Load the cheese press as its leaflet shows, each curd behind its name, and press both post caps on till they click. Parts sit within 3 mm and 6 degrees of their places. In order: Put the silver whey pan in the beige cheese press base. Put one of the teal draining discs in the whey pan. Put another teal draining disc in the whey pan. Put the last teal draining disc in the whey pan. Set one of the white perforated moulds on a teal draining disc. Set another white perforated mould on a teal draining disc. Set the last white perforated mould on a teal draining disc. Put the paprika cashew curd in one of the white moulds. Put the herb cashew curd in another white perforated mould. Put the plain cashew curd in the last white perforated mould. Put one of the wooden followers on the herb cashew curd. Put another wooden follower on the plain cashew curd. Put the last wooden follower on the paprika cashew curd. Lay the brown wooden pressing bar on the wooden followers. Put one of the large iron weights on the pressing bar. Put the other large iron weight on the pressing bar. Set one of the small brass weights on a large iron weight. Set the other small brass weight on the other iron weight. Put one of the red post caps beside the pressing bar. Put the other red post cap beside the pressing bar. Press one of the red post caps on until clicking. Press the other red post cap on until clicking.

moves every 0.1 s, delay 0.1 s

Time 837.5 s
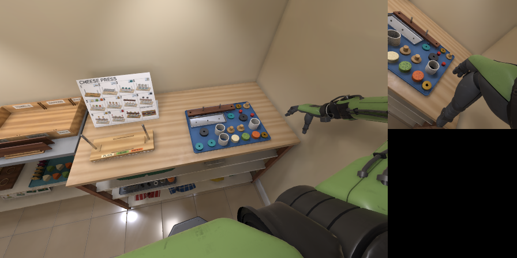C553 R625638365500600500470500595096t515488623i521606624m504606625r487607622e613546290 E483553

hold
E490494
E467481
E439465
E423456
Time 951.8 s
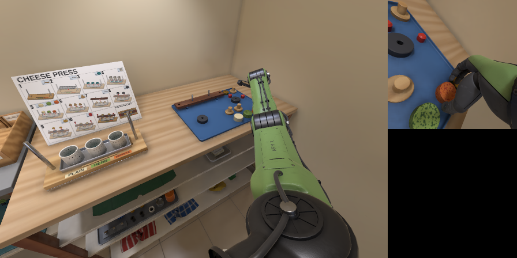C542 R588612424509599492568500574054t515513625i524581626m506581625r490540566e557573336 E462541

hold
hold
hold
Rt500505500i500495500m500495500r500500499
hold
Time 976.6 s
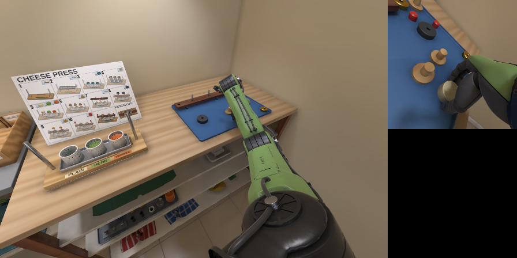C542 R559613407507599490582500557046t515516624i524577626m507577625r490540566e555590330 E462541

Rt500499500i500494500m500495500
Rt500502500i500499500m500499500
R500498499t500506499i500499499r500500498
R500491499500499500500r500500497
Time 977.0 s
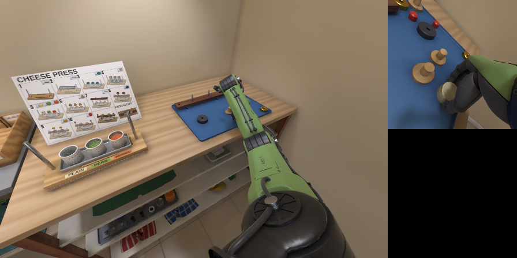C542 R559613407507599490582500557044t515515625i524574626m507575626r490540566e555590331 E462541

R497482500500496500500t501506499i499497499m499497499r500500497
R487473500500490499500r500500497
R476469500500483499500r500501498
R464471499499479499500t500504500i500497500
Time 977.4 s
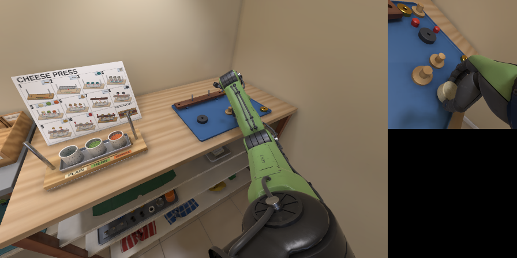C542 R555605407509599491576499565042t515518624i523574625m506575625r490540562e553588332 E462541

R455477499499476499500
R449481498499475500500
R447484498500476500500
R449486497500478500500
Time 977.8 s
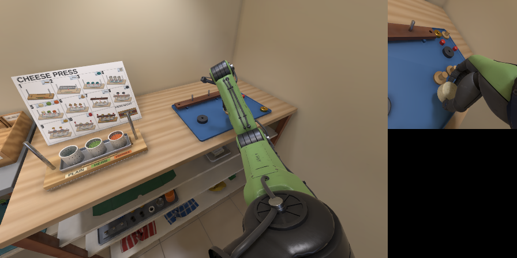C542 R537596407513599493550500587041t515518624i524573625m506574625r490541561e544590334 E462541

R454488497501480500500
R464491497501485500500
R475494498500490501500
R487496499500495501500
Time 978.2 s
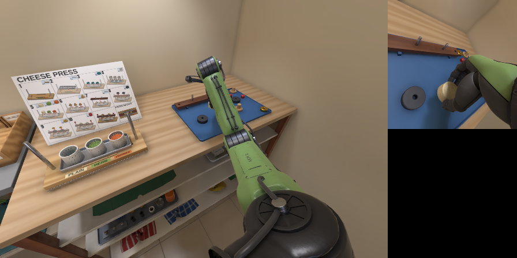C542 R520591405514599498526498597040t515518624i524573625m506574625r490541561e536591334 E462541

Rt499505500i500497500m501498500r500500499
hold
hold
B500500502
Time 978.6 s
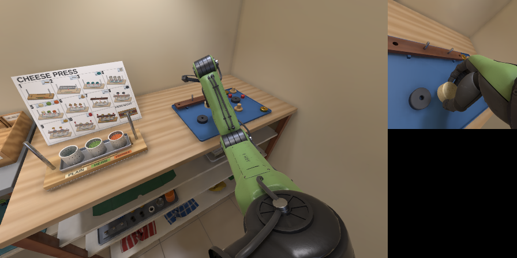C542 R518591405514599498523499597040t514519625i524573626m507574625r490541560e535591334 E462541

B500500511
B500500528
R498500500 B500500544
B500500551
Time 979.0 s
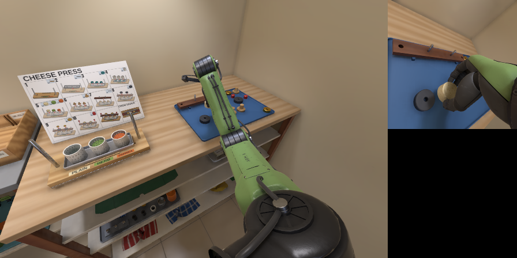C542 R518591405513599498523499597039t514519625i524573626m507574626r490541560e532591335 E462541

B500500544
B500500527
hold
R503499500
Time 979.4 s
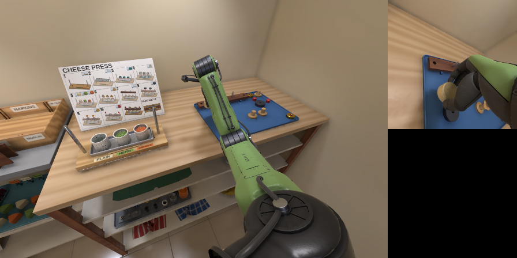C542 R518591405514599498523499597039t514519625i524572626m507574625r490541560e535591334 E462541

hold
hold
Rt501504499
hold
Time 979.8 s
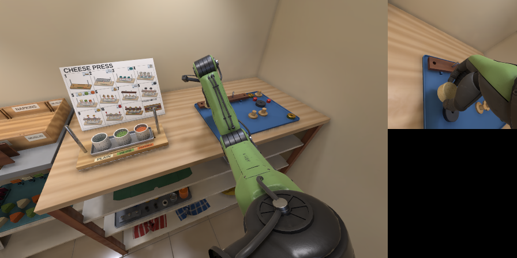C542 R518591405514599498523499597039t514519625i524572626m507574625r490541560e535591334 E462541

R500500499
hold
hold
hold
R489498498500496500500
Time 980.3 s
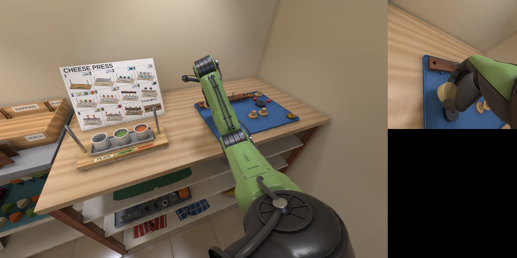C542 R518591405514599498523499597039t515519624i524572626m507574625r490541560e535591334 E462541

R477495495500491500500
R461492492500484500500
R449489489500480500500
R440487487499477500500
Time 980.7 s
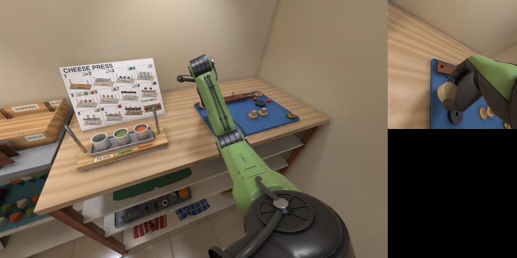C542 R506589403514599500507499600039t515519624i524572626m507574625r490541560e526591334 E462541

R436487485499476500500
R435486483499476501500
R435486482499477501500
R435487480499477501500
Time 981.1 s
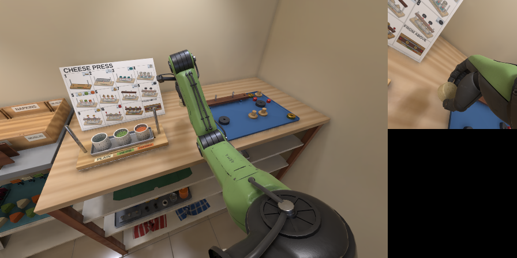C542 R481583397513599504473500596039t515519624i524572626m507574625r490541560e508589332 E462541

R436488479499478500500
R437490475500478500500
R438492471500479500500
R440495466500479501500
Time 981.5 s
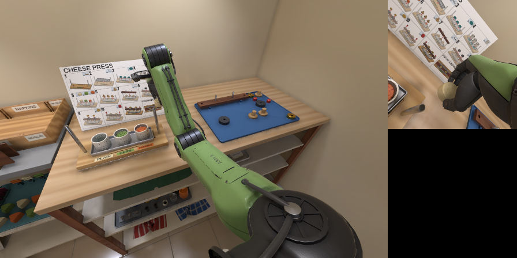C542 R454579387511599507444501583039t515519624i524572626m507574625r490541560e491585327 E462541

R443498462500480501500
R445501459500480501500
R446502458500480501500
R447504456500481501500
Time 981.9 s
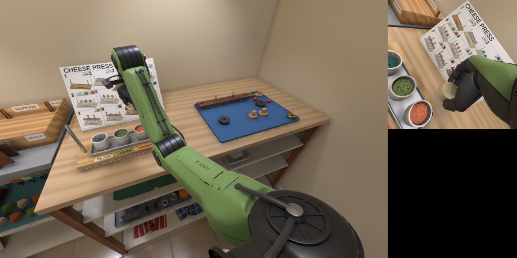C542 R431578372508599510422500563039t515519624i524572626m507574625r490541560e477584317 E462541

R449507456500481501500
R453514459500483501500
R460520465500485501500
R475524477500489500500
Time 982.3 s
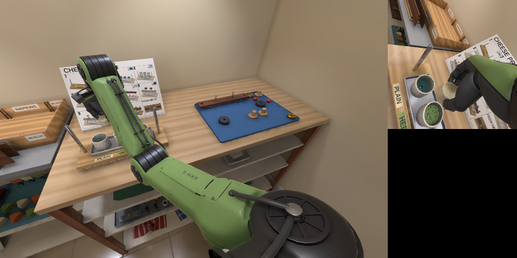C542 R411582355504599511408499540039t515519624i524572626m507574625r490541560e467586306 E462541

R488522489500494499500
R497514496
hold
hold
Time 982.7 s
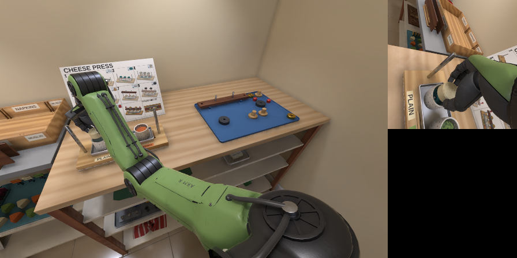C542 R406590351504599512405500533039t515519624i524572626m507574625r490541560e466589302 E462541

R500499499500500500500
R500500500
R499502500501499500500
R499505500501498501500t502504499m499497499
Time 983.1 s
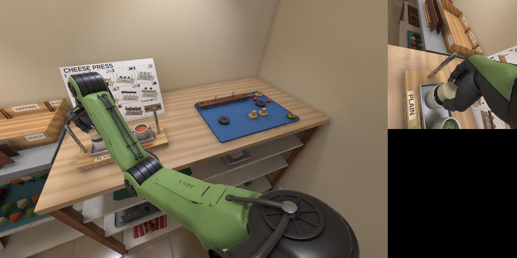C542 R406590351504599512405500532039t515519624i524572626m507574625r490541560e466589302 E462541

R499506500502498501500
R499506500
R500507500
R500508500t499504500m500499500
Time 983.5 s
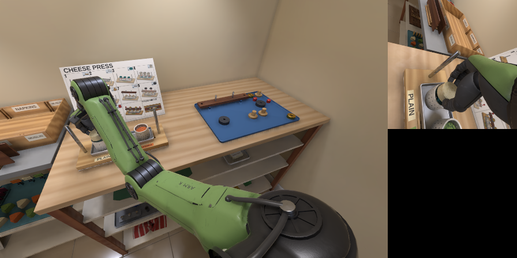C542 R405593351503599514405498530038t517519624i524572626m506573625r490541560e467592301 E462541

R500508500
R500507500500499500500
hold
hold
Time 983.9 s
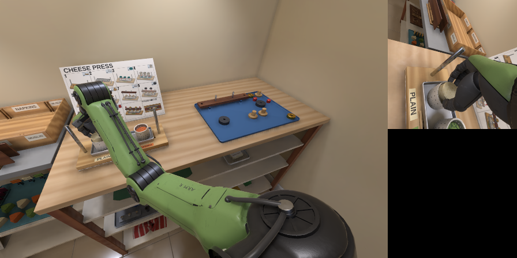C542 R405596351503599514405499530039t516519624i524572626m506573625r490541560e468593300 E462541

R500500500500500500500
hold
Rt500503500i499498500
Rt500501500i500499500m500499500
Rt500499500i500501500m500501500
Rt500498500i500502500m500502500
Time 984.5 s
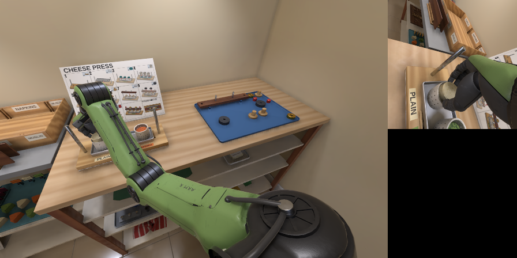C542 R405596351503599514405499530039t515519625i524573626m506573626r490541560e468593300 E462541

Rt500497500i500504500m500504500
Rt500495500i500507500m500505500r500500501
Rt500495500i500507500m500506500r500499503
Rr500499504
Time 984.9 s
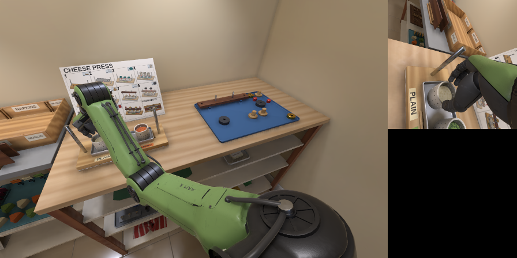C542 R405596351503599514405499530049t515515625i524579626m506578626r490541561e468593300 E462541

Rr500499504
hold
R500498500
R501490500500501500500r500500501
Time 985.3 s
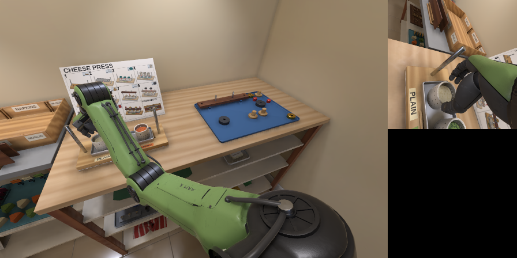C542 R405596351503599514405499530054t515512625i524582626m506581626r490540565e467593300 E462541

R503480503500503500500
R514472512499508501500
R526471523499513501500
R537477534499516499500
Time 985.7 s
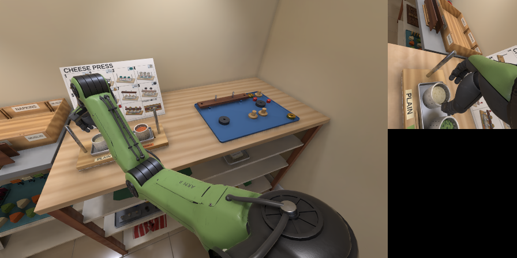C542 R409587354503599513407498537054t515512625i524582626m506581626r490540566e469588306 E462541

R544486540498518498500
R548493542498519497500
R550497542498519497500
R551499541499519498500
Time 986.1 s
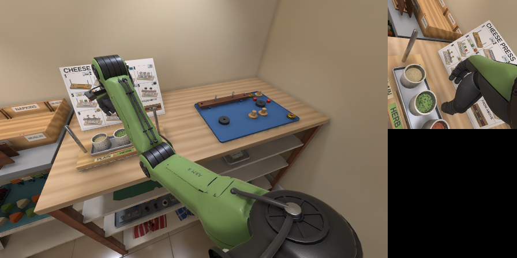C542 R427582370509599509420502560054t515512625i524582626m506581626r490540566e478585318 E462541

R552500540499519498500
R554502537499518498500
R556502534500518498500
R558503530500518498500
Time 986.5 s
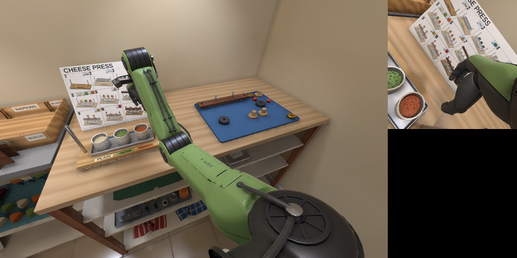C542 R449582386513599504439505579054t515512625i524582626m506581626r490540566e491585327 E462541

R560503527500519498500
R561504524500519498500
R561504522500519498500
R562504520500519498500
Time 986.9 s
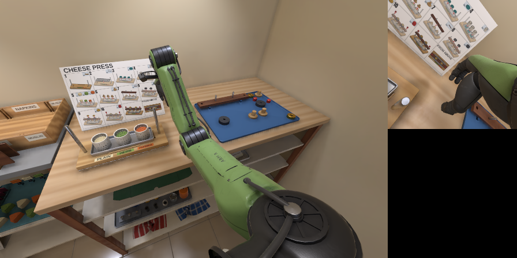C542 R474583397516599500463506593054t515512625i524582626m506581626r490540566e506585333 E462541

R563504518501519498500
R564504517501520498500
R564504515501520498500
R564504513500521498500
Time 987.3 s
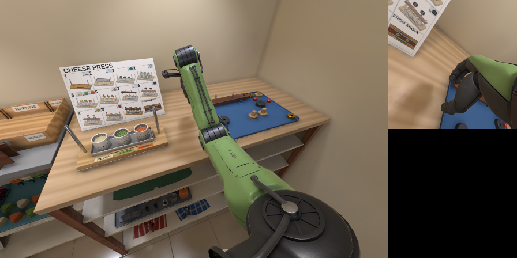C542 R500585404518598496491506599054t515512625i524582626m506581626r490540566e522585337 E462541

R564504511500522499500
R564503510500523499500
R565504509501523499500
R565504507501524500500
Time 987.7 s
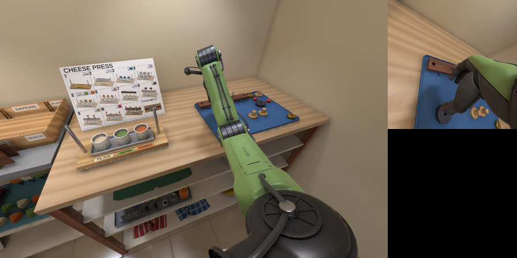C542 R526586409517598490523506597054t515512625i524582626m506581626r490540566e538582338 E462541

R565504506502524500500
R565505505502523500500
R564507505503523500500
R563511504504523500500
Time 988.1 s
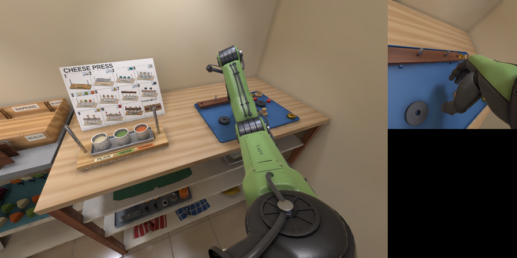C542 R553588412512598487554504584054t515512625i524582626m506581626r490540566e551578337 E462541

R561515503505523499500
R552523502504521500500
R540530502503518500500
R523529501502512500500
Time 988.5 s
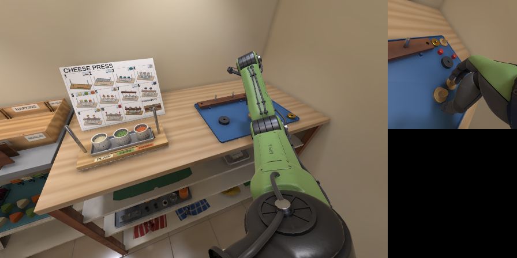C542 R577596413507599489578501563054t515512625i524582626m506582626r490540566e559577334 E462541

R509524500501507500500
R501513500
hold
hold
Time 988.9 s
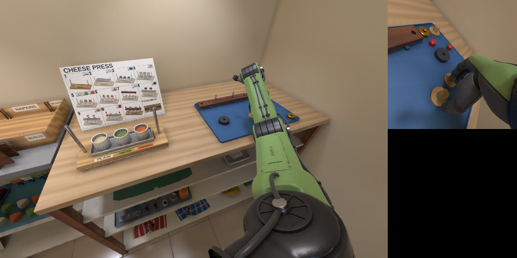C542 R581604414506599490584500555054t515512625i524582626m506582626r490540566e560578334 E462541

hold
R499506499500501500500t500508500i500492500m500495500
R498513499t500510500i500490500
R499516500500502500500t500505500i500494500m500495500
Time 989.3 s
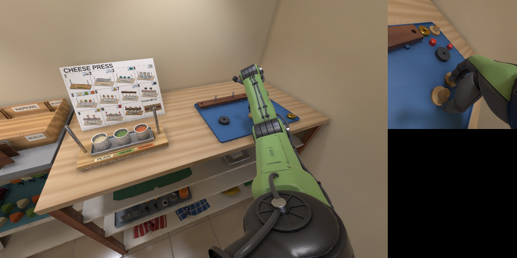C542 R581607414507599490584500554043t515518625i524575626m506578626r490540566e560579333 E462541

R500514500500502500500t500504500i500496500m500495500
R500508499t500499500m500498500
Rt500504499i500496499m500498499r500500499
Rt500502500i500499500m500497500r500501500
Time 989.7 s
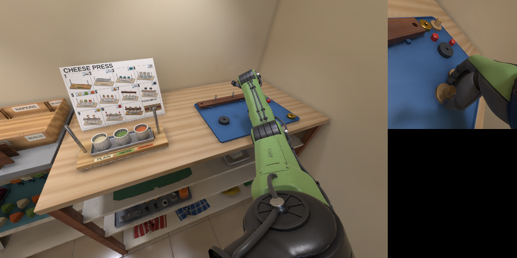C542 R580611413506599489585500553037t516521625i524571626m506574625r490540566e559581333 E462541

Rt500504499i500498499m500498499r500500499
R500500500t499502500i500497500m500498500r500500501
Rt499504500i500495500m500495500
Ri500496500m500496500
